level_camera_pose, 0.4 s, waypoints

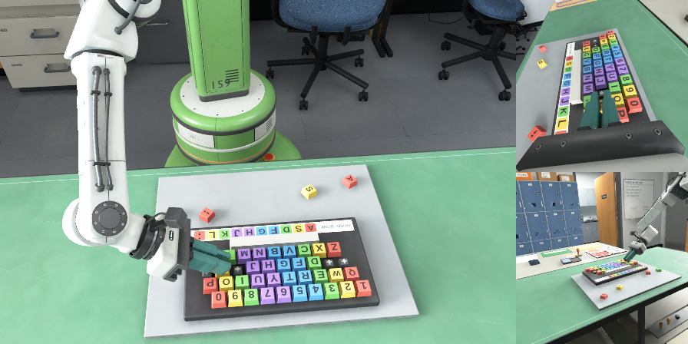R -65 658 424, 81 59 5, 7 -1 -100, 9. Base. Camera 722, 0 72 70, 100 0 0
R484664356581559505507499400009 B500500500

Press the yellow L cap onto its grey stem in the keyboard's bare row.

R482661358581559504505499400033
